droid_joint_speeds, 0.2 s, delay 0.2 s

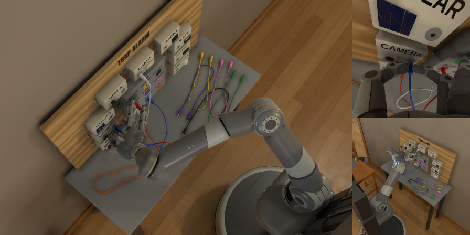R joints 0 44 64 91 102 -83 10, 723 362 169, 84 -9 -54, 10 -94 33, 8, tips 0 -18 159, 30 123 159, 0 13 161, -30 127 155. Torso joints 497. Base. Camera 234 574 1490, 26 -28 -92, -70 -71 3

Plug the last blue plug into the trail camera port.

[0.00, 0.00, 0.00, 0.00, 0.00, 0.00, 0.00, 0.86, 0.000, 0.008, -0.005, 0.000, 0.001, -0.005, 0.000, -0.005, -0.005, 0.000, -0.006, 0.003, 0.000, 0.000, 0.000, 0.00]
